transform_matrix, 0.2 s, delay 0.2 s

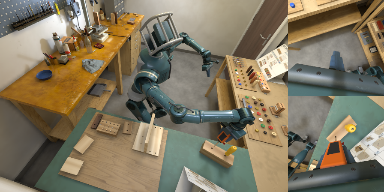R 581 -361 246, 1 0 -100, 72 -70 0, 42. L 491 319 153, 45 -13 -89, -43 -90 -9, 0. Base. Camera 246 -887 978, -20 64 -74, 93 35 5
right matrix: 0.698 0.716 0.007 0.581 0.716 -0.698 0.002 -0.361 0.006 0.003 -1.000 0.246; gripper: 0.042
left matrix: 0.785 -0.429 0.447 0.491 -0.419 -0.899 -0.126 0.319 0.456 -0.088 -0.885 0.153; gripper: 0.000
base: 0.000 0.000 0.000

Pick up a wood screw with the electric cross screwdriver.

right matrix: 0.698 0.716 0.006 0.581 0.716 -0.698 0.004 -0.361 0.006 0.001 -1.000 0.246; gripper: 0.032
left matrix: 0.785 -0.428 0.448 0.490 -0.419 -0.899 -0.127 0.319 0.457 -0.088 -0.885 0.153
base: -0.002 -0.001 -0.061
